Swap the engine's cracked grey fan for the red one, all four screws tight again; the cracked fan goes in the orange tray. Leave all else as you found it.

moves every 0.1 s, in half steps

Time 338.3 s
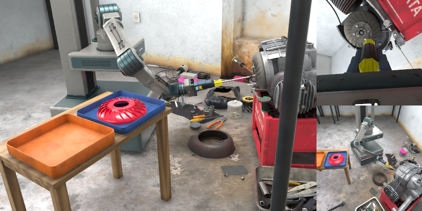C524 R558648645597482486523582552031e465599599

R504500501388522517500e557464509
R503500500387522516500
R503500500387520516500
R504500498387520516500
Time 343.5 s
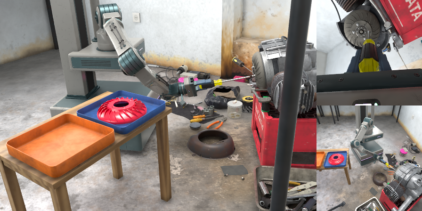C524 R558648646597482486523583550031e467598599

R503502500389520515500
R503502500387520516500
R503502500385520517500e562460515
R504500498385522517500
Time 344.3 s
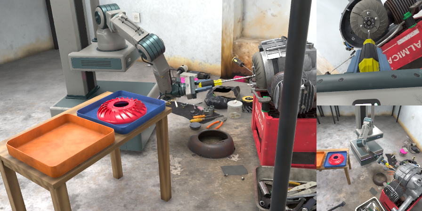C524 R558648645597481486495543410031e488585606

R502498497387522516500e535478520
R502496497385522517500e512490507
R501496496385520517500e500492497
R502496497387520516500e503492500
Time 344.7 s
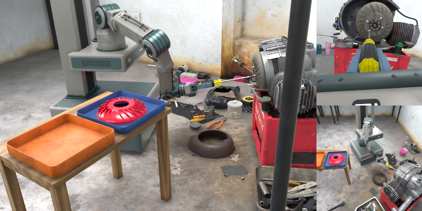C524 R558648645597482486480466408031e493582608

R502496497387520516500e503492500
R503496500409518513500
R503496500449510506500e508496506
R497498500
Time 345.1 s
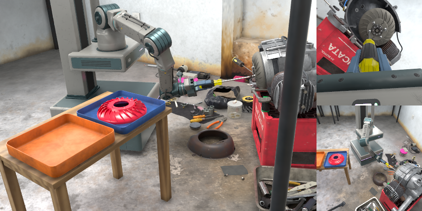C524 R558648645597482485477419446031e494581610

R490500500e483510489
R486502502525494494500e457526474
R490500503573486488500e437534464
R497498500609480483500e431536464
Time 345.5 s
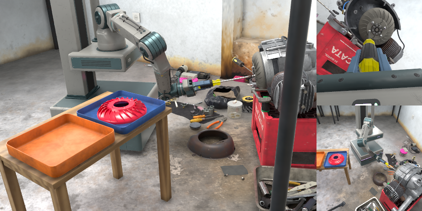C524 R556648645597482486477432430031e487585605

R500498503623476482500
R502498501623476482500e454526482
R502498501625476483500
R500498503625476483500
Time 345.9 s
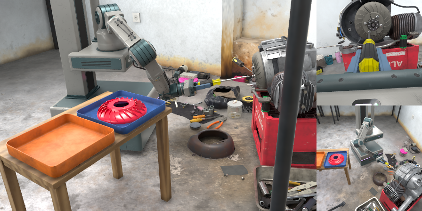C524 R557648645597482486485501401031e476591601

R499500502626476481500
R500498503624476480500
R502498501624476480500
R502498501623476482500e474516498
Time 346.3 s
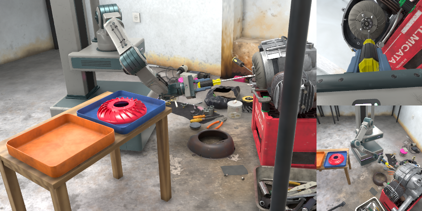C524 R557648646597482485508584446031e466599599

R500500500625476483500e498498499
R500500500625474483500e503496500
R500500500626476481500e503498500
R503498500603482484500
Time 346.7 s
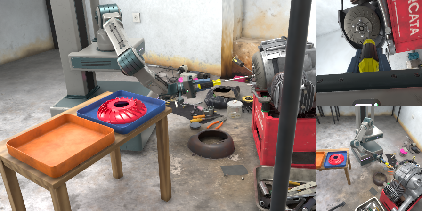C524 R557648646597482486522593531031e465599599

R504498501566488490500
R504498498529494495500e496504499
R502500497510498497500
R504500495
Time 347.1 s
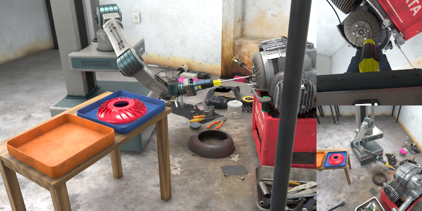C524 R557648646597482486523578558031e464600599

R502500494500500500500
hold
R502500494
R502500491
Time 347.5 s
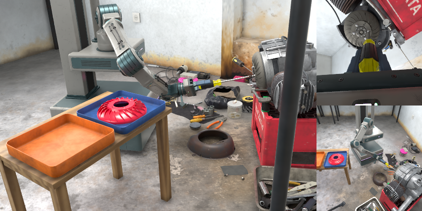C524 R557648646597481487523577559031e464599598

R502500491
R504498495
R506498502
R508498503
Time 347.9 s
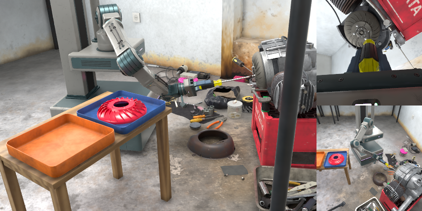C524 R558648645597482487523578559031e464599598

R505498504
hold
hold
R503498500457508507500
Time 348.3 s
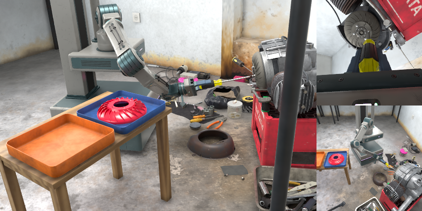C524 R558648645597482486523578559031e464599599

R504500501413516514500
R504502501389522515500
R504502501387522516500
R503500500385522517500
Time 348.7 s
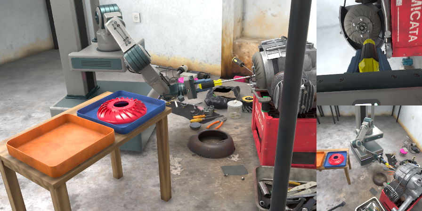C524 R558648646597481485518598496031e473595600

R504500498385522517500
R504502498388520517500
R502500497388520517500
R502500497387522518500
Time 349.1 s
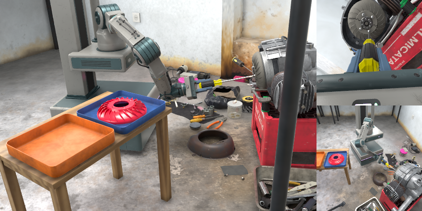C524 R558648645597481486502567426031e483588604

R502500497385522517500
R502500497387522516500
R502498497388522517500e535476520
R502496497388522517500e509488505
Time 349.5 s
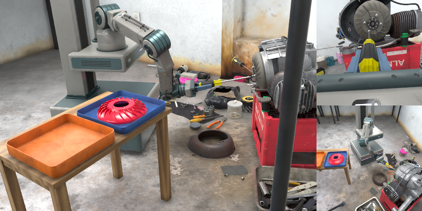C524 R558648645597481486484495401031e493583609

R502496497385520517500e491498493
R502496497387522516500e491500493
R503496500395520515500e501494498
R503496500431514510500
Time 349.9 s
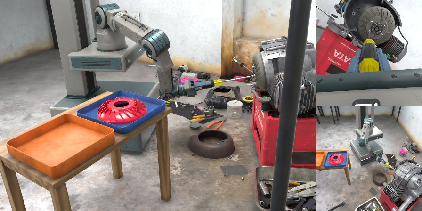C524 R558648645597482486477427436031e492582608

R503498500469506504500
R494500501e494502495
R488500503507498498500e471516482
R488500503549492492500e445528467
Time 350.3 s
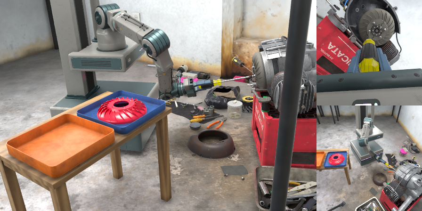C524 R557648645597482486477419445031e491583608

R494500501594482487500e433538466
R500498500620478482500
R502498501624476480500e454528482
R500500503626476481500
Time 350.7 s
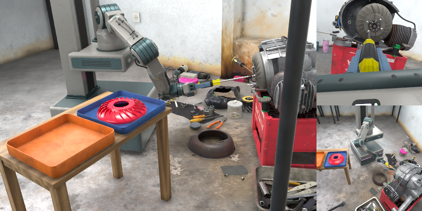C524 R556648645597482485482480404031e479590602

R500500500623474482500
R500498500625476483500
R500498500623476482500
R500498500626476481500
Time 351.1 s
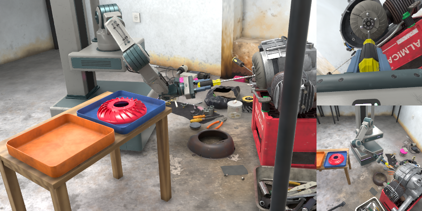C524 R557648645597482485500562422031e469596599

R500500500624476480500e462526496
R500500500623476482500e477514497
R502500501623476482500e498500499
R500498500625476483500e496500499
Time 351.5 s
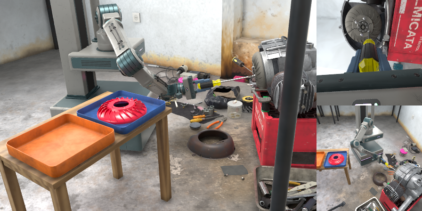C524 R557648645597482486518598498031e464599598

R500498500619476484500e503496500
R501498498587484486500
R506500499547492491500
R504498501518498496500
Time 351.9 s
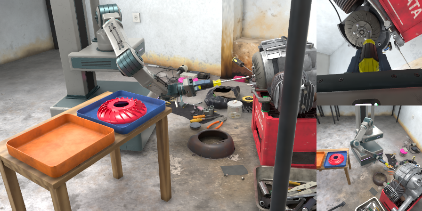C524 R557648645597482486523579557031e463600598

R503498502506498499500
R503496502
R504498505
hold
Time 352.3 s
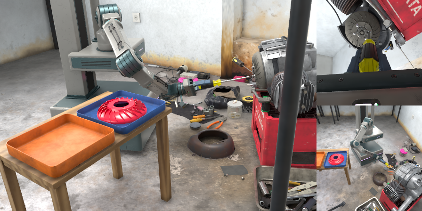C524 R557648645597482485524577559031e463600598

R505498506
R504496505
hold
R503498500
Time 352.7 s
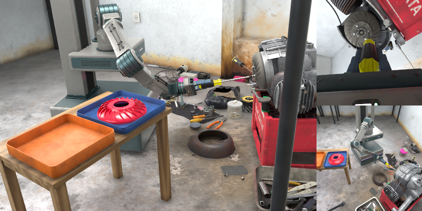C524 R558648646597482485523577559031e464600599

R505498496
R504498495
R502498497
R504498498
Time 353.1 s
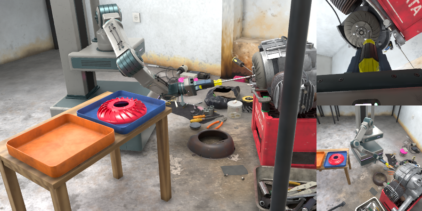C524 R558648646597482486523578559031e464600599

hold
hold
R503500500457508507500e526482502
R503500500413516511500
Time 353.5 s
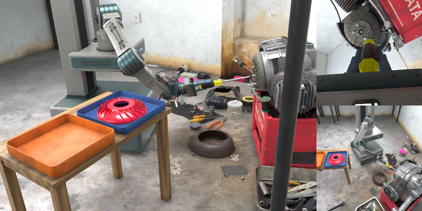C524 R558648646597482485523587543031e465599599

R504502498389520515500
R504502498387520516500
R504500498385520517500
R504500498385520517500
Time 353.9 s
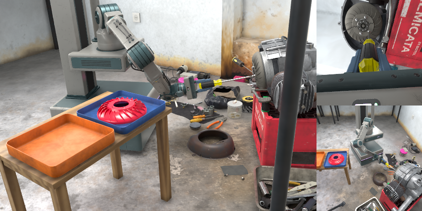C524 R558648646597482486513593466031e475593601

R504500498388520517500
R504500498388522517500
R502500497387522516500
R502500497385520517500
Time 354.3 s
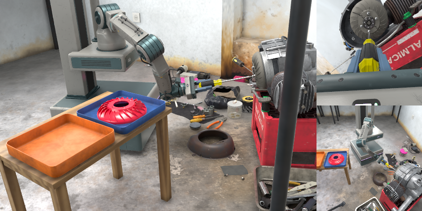C524 R558648645597481486495543410031e486587605

R502498497385520517500
R502498497388520517500e535476520
R502498497387520516500e509492505
R502496497387520516500e491500493
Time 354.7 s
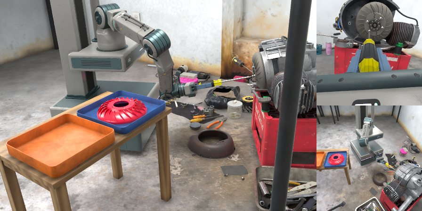C524 R558648645597482486482476405031e493583609

R501494498387522516500e494500495
R503494500395520515500e504492501
R503496500430512509500
R503498500469506504500
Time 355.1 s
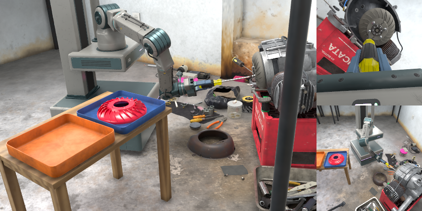C524 R558648645597482486477419445031e493582609

R503498500493500499500
hold
hold
R494500501e485510491
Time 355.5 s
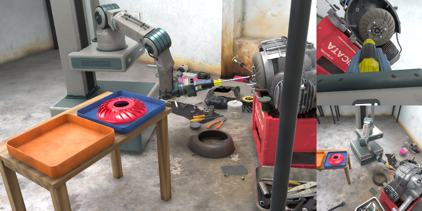C524 R558648645597482486477419447031e494581609

R486500502507498498500e469518481
R484498505542492492500e449528471
R491492505578484487500e443526469
R497484508601480484500e442524470
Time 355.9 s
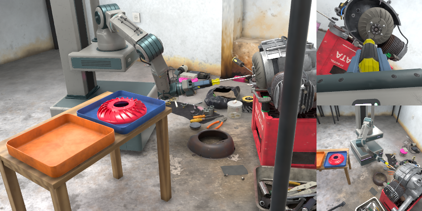C524 R556647646597482486478444420031e485586604

R497478510605480485500
R496474512605480485500e462508481
R496474512605480485500
R499474512603480484500
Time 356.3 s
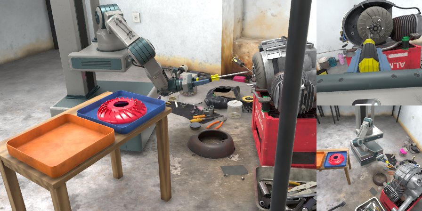C524 R555642648597482486488515402031e477588600

R497478510605480483500
R498484509605480483500
R499490504598480485500
R504494501565486492500
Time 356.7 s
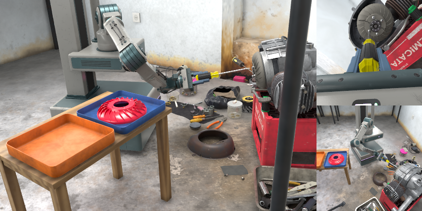C524 R555639650597482486504575434031e467594597

R508496499
R508498499
hold
R502500501501500498500
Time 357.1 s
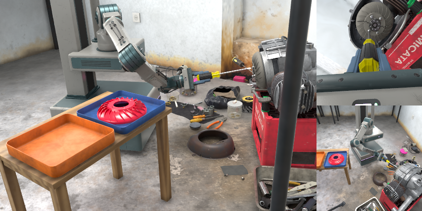C524 R556639649597482486505578437031e466594597

R500498500
hold
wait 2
R502500501
R504502501
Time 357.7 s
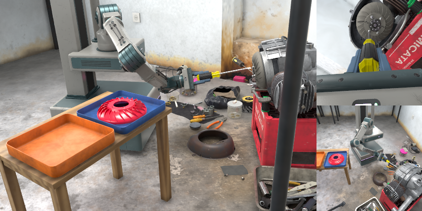C524 R556639649597482486506578438031e466594597

R506502499
R507500498499502502500
R507498498
R507498501
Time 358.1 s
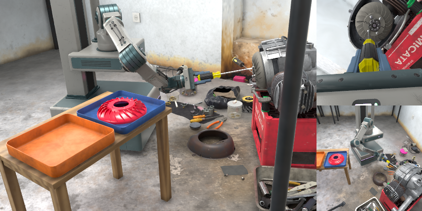C524 R557639649597482485505578438031e467594597

R500500500
hold
hold
hold
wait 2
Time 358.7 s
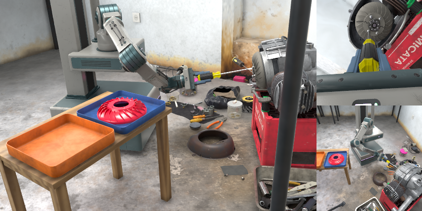C524 R557639649597482485505578438031e467594597

R498496499542490492500
R497494498579482486500
R500494497567486489500
R503496500
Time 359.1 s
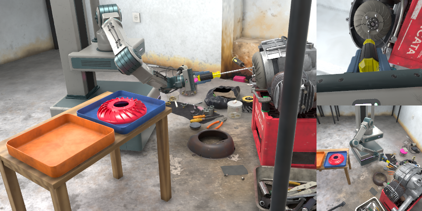C524 R557639649597481486514595470031e462597597

R504500501504498498500
hold
R503502502
R504500505
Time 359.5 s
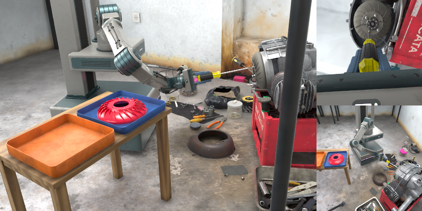C524 R557639649597481486515595473031e462598597

R504502505e512496501
R504502505e519488502
R503502502e524482501
R502502504499500502500e523486503
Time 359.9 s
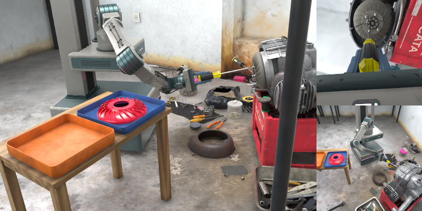C524 R558639650597480486515595472031e465597598

R502502504e517488501
hold
R503498500
R506496495
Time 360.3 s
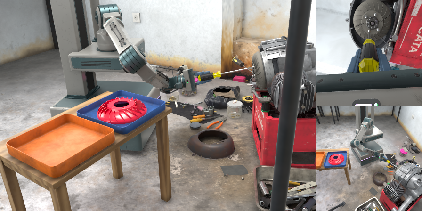C524 R558639650597480485515595472031e467596598

hold
hold
R503498500
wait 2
R504500498459508507500
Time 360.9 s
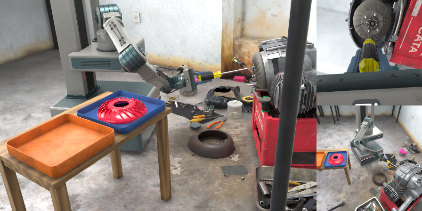C524 R558639649597481486514595472031e467595597

R502500497417516512500
R502500497395520515500
R502500497392520515500
R502500497392520515500
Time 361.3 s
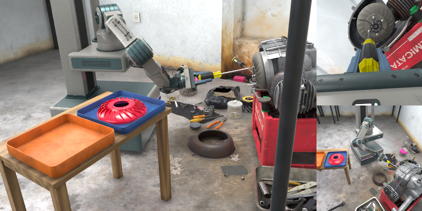C524 R558639649597481486501561421031e476588599

R502498497392520515500
R502498497392520515500
R502498497392522515500
R501498496392522515500
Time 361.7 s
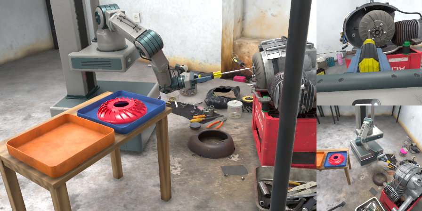C524 R558639649597481486484491402031e487580604

R502496494392520515500e531474516
R501494496392520515500e506488502
R502494497399520513500e503492500
R501496498433514508500
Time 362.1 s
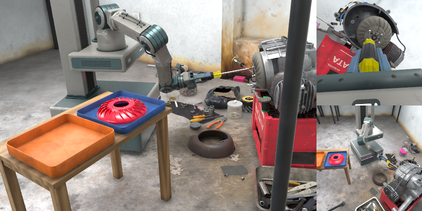C524 R558639648597482487478427436031e491577606

R501496498470506502500
R493498499e489508494
R486500502507500498500e469524484
R488504503545492492500e445540470
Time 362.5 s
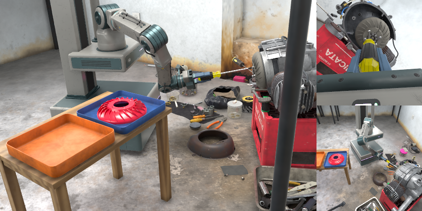C524 R557639648597482486477419445031e489578605

R496502502584484487500e438544469
R499502502606478484500
R500500503611478485500e452532483
R499502502611478485500
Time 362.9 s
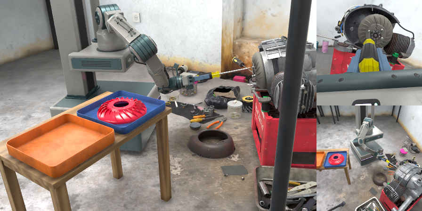C524 R556639649597481486481472406031e478586600

R500500503612478483500
R500500503612478483500
R500498503612476483500
R499498502611476485500
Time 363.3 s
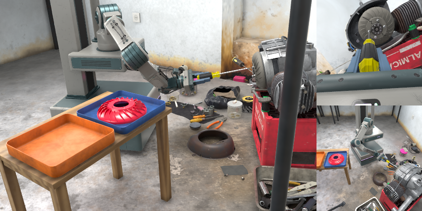C524 R556639649597481486497548413031e468593597

R499498502611476485500
R500496503611478485500e477516497
R499498502612478486500e490508500
R499496502613478484500e501498498
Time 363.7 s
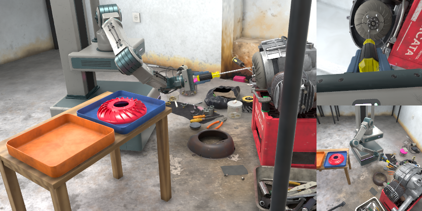C524 R556639650597481487514595472031e462597597

R498496499605480485500e498498499
R500498500569486490500
hold
hold
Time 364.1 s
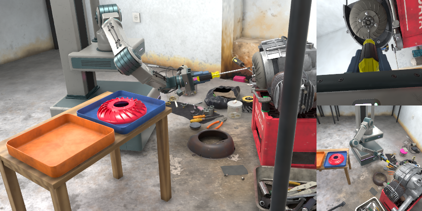C524 R556639650597481487521595523031e462597597

hold
hold
R503498500
R506498499
R508498499
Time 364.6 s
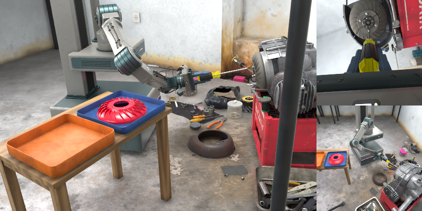C524 R557639649597481487521595522031e462597597

R508498499
R507498501
R500500500
hold
hold
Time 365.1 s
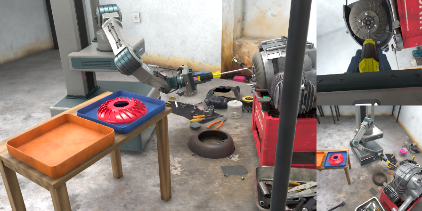C524 R557639649597481486521595522031e462597597

hold
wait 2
R499496502545492494500e504496501
R498494503581486490500e497502500
R500496503570488491500e500502500
